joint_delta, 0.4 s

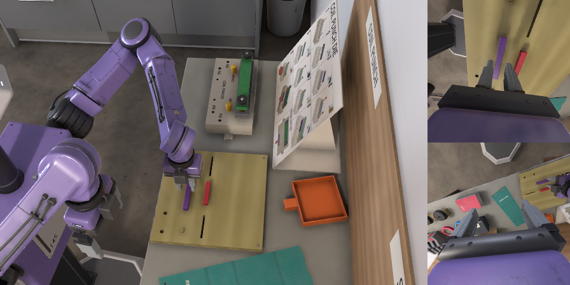R joints 159 29 71 89 96 138 -172, 346 -101 354, 0 1 -100, 1 100 1, 94. L joints 131 55 60 126 -39 -98 9, 397 187 51, 0 0 -100, 99 11 0, 26. Torso joints 725. Base. Camera 677 -423 1148, -18 56 -81, 97 23 -6

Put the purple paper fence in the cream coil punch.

L484505492506471518495500 B500500500
